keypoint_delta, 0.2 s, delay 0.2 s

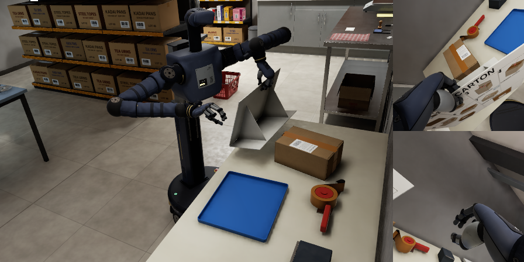R 52 692 1298, 69 50 -52, 40 -87 -30, 18, tips 16 30 124, 24 63 126, 6 63 125, -10 40 66, -21 39 60. L 278 679 1602, -23 95 20, -73 -31 61, 0, tips 13 -44 124, 22 -56 124, 4 -56 125, -12 -56 121, -27 -57 108. Base. Camera 1786, -4 49 87, 100 9 0

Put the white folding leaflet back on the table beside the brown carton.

R500500501497503500501495498t500500500m500499499r500500500l500500500 L496559499500500500500500500t505468482i498518491m500506497r500505498l500500500 B500500500
